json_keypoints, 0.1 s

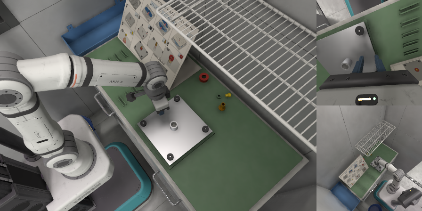R 443 -87 83, 1 0 -100, 25 97 0, 32. Base. Camera 262 -434 868, 21 41 -89, 80 -60 -9
{"arm": {"points": [442.5, -87.3, 203.1, 436.6, -112.2, 83.0, 449.6, -61.4, 83.3]}, "base": [0.0, 0.0, 0.000]}

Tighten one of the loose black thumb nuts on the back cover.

{"arm": {"points": [461.8, -87.7, 203.0, 468.1, -112.6, 82.8, 456.2, -61.5, 83.1]}}
